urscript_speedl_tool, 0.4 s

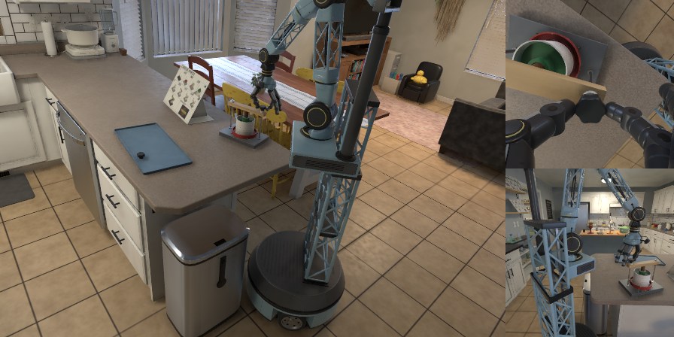R 124 684 1784, 0 100 1, 94 1 -33, 36, tips 0 -30 175, 30 94 176, 0 29 178, -30 94 176. Base. Camera 923, 5 52 85, 100 -10 0

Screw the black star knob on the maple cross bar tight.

speedl(in_tool([0.002, -0.003, 0.000, 0.00, 0.01, -1.50]), a=5)
rq_move(177)
set_thumb([0.000, -0.014, 0.000])
set_index([0.000, 0.045, -0.023])
set_middle([0.000, 0.015, 0.000])
set_ring([0.000, 0.052, -0.029])
set_base([0.000, 0.000, 0.000])
